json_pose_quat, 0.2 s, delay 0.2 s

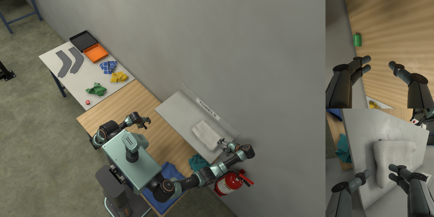R 649 -287 450, 0 63 -78, 0 78 63, 40, tips 0 -29 145, 12 28 146, -12 28 146. L 413 269 262, 42 -7 -91, -89 16 -42, 40, tips 0 29 145, 12 -28 147, -12 -28 147. Base. Camera -178 -307 1944, 41 30 -86, 72 -69 10
{"right": {"position": [0.649, -0.287, 0.450], "rotation": [0.001, -0.001, 0.943, 0.333], "gripper": 0.040, "thumb": [0.000, -0.029, 0.145], "index": [0.012, 0.028, 0.146], "middle": [-0.012, 0.028, 0.146]}, "left": {"position": [0.413, 0.269, 0.262], "rotation": [0.139, -0.628, 0.747, -0.166], "gripper": 0.040, "thumb": [0.000, 0.029, 0.145], "index": [0.012, -0.028, 0.147], "middle": [-0.012, -0.028, 0.147]}, "base": [0.000, 0.000, 0.000]}

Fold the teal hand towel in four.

{"right": {"position": [0.634, -0.294, 0.474], "rotation": [0.041, 0.010, 0.947, 0.318]}, "left": {"position": [0.413, 0.270, 0.262], "thumb": [0.000, 0.030, 0.146]}}
